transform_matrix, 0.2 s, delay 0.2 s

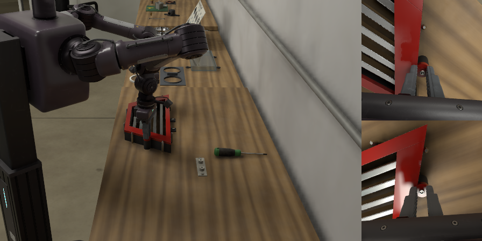R 345 -143 60, 0 0 -100, -82 -57 0, 15. L 590 147 60, 0 0 -100, 17 99 0, 15. Base. Camera -546 -1275 845, 61 65 -45, 74 -68 2
right matrix: 0.568 -0.823 0.001 0.345 -0.823 -0.568 -0.001 -0.143 0.002 0.000 -1.000 0.060; gripper: 0.015
left matrix: -0.985 0.170 0.000 0.590 0.170 0.985 0.001 0.147 0.000 0.001 -1.000 0.060; gripper: 0.015
base: 0.000 0.000 0.000

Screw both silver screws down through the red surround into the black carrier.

right matrix: 0.851 -0.526 0.001 0.345 -0.526 -0.851 -0.001 -0.143 0.001 0.000 -1.000 0.060; gripper: 0.000
left matrix: -0.969 -0.245 -0.001 0.591 -0.245 0.969 0.002 0.148 0.000 0.002 -1.000 0.059; gripper: 0.000
